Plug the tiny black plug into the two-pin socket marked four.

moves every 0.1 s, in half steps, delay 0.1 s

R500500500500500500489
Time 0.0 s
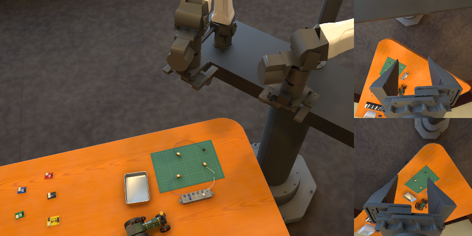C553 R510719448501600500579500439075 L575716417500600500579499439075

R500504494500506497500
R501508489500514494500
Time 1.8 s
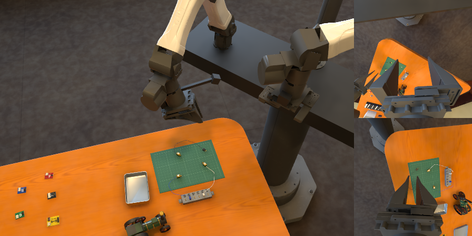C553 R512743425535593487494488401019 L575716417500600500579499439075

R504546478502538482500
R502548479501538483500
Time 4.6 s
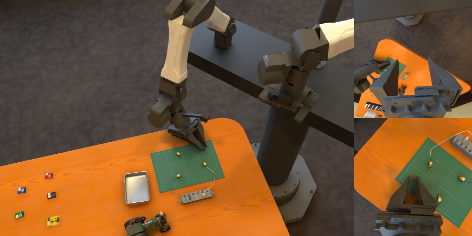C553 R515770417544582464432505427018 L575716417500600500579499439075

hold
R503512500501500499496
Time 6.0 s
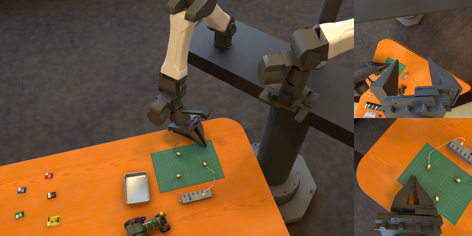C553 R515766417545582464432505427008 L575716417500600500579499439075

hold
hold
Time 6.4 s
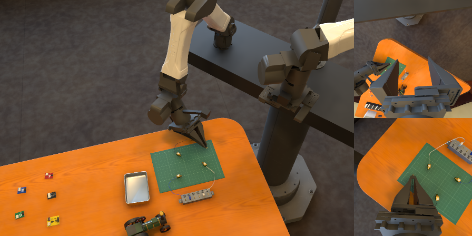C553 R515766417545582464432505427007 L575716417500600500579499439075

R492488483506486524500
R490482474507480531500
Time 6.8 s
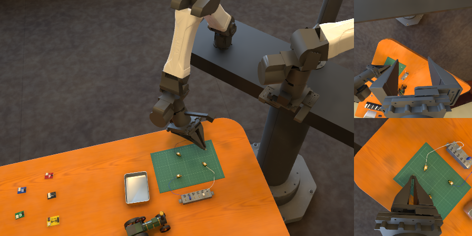C553 R514764414535589471439499421007 L575716417500600500579499439075

R489482464508478536500
R489484461508478536500
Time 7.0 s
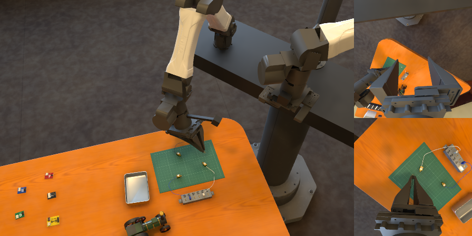C553 R513763410526594476445494417007 L575716417500600500579499439075

R487486458508478536500
R488492460510476534500
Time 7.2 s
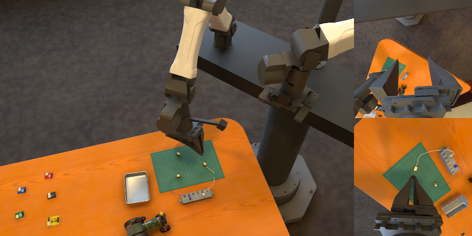C553 R512761406516597480452490413007 L575716417500600500579499439075

R489498461511476536500
R489500461511478536500
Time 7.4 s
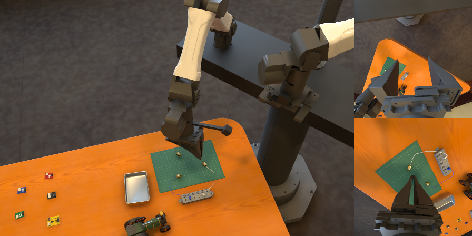C553 R510760402505599484461487409007 L575716417500600500579499439075

R489500461510478534500
R489500458510478534500
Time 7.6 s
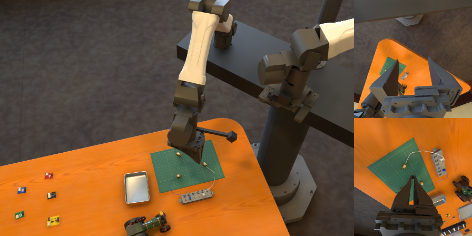C553 R509760398494599487469486406007 L575716417500600500579499439075

R488500457510478534500
R489502456510478534500
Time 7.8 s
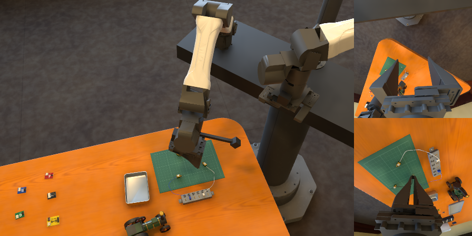C553 R508760394483598489478486403007 L575716417500600500579499439075

R491504460510478534500
R491506463512478535500
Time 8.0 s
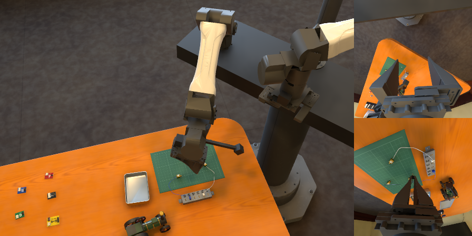C553 R507759389472596490487486402007 L575716417500600500579499439075

R491506463512476535500
R492506461510476534500
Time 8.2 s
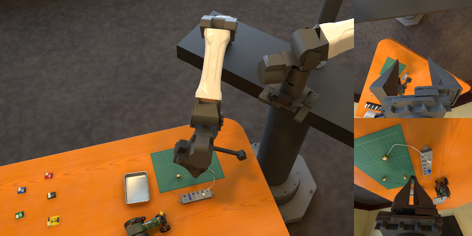C553 R506760386462592492496489401007 L575716417500600500579499439075

R492506464510478534500
R493508466511478536500
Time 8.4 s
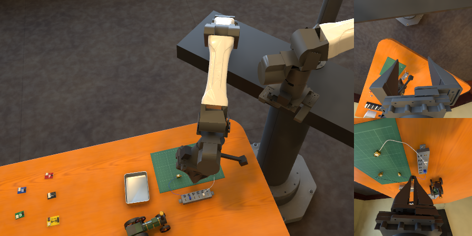C553 R505760381450586491507493400007 L575716417500600500579499439075

R495510467510478534500
R498512474508480530500
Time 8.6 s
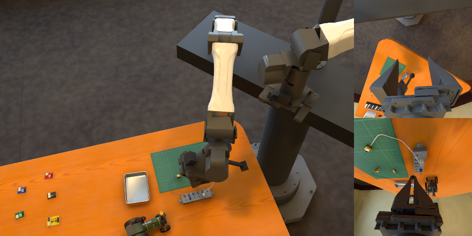C553 R504760378443581490513497401007 L575716417500600500579499439075

R498510480507484526500
R499508484505488520500
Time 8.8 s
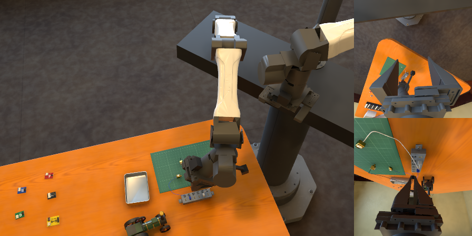C553 R504761376436576488519501402007 L575716417500600500579499439075

R499506487502492514500
R499504493501494507500
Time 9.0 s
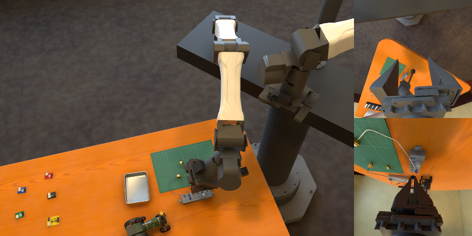C553 R504762375432572487523504403007 L575716417500600500579499439075

hold
hold
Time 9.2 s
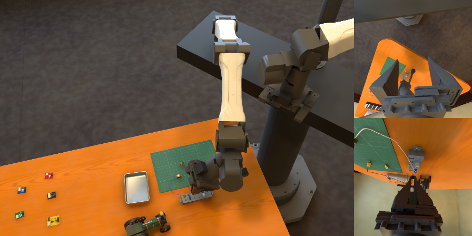C553 R504762374431570485524504403007 L575716417500600500579499439075

R501504501501500501500
hold
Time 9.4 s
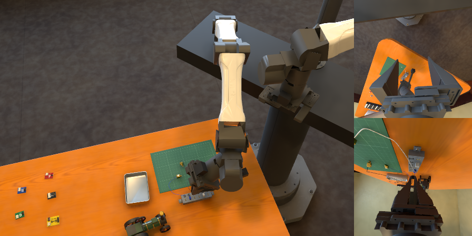C553 R504762374431570485525504403007 L575716417500600500579499439075

R500502500
hold
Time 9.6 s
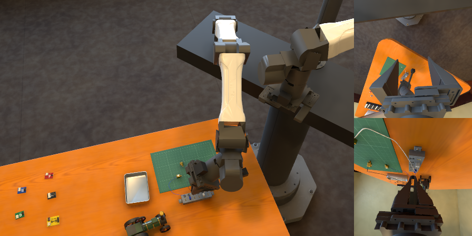C553 R504762374430570486524504403007 L575716417500600500579499439075

hold
hold
